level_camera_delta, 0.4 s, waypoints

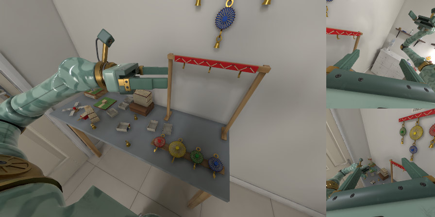R 214 -80 114, -54 8 84, 83 -9 55, 110. L 0 120 255, 100 -2 -4, -4 -20 -98, 110. Base. Head 24 42. Camera 585, 0 67 74, 100 0 0

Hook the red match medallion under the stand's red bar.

R500500500 L520516550483477468500
